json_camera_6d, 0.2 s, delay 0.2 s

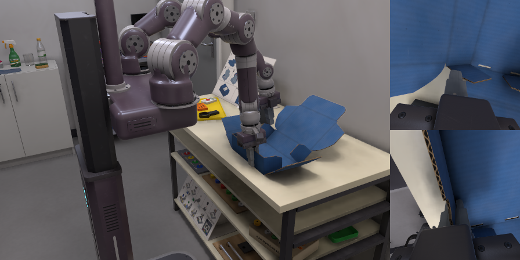R 216 118 1265, 13 93 35, 92 -24 31, 7. L 316 -38 1433, 21 88 43, -91 34 -26, 0. Base. Camera 635, -4 -92 -39
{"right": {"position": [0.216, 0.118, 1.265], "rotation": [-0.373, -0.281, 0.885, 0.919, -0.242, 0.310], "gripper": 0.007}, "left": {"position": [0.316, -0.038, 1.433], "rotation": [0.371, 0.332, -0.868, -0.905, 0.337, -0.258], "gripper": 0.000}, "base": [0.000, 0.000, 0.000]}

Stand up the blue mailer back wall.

{"right": {"position": [0.217, 0.127, 1.268], "rotation": [-0.370, -0.284, 0.885, 0.921, -0.240, 0.308], "gripper": 0.000}, "left": {"position": [0.271, -0.021, 1.414], "rotation": [0.366, 0.320, -0.874, -0.898, 0.366, -0.242], "gripper": 0.000}, "base": [0.000, 0.000, 0.000]}
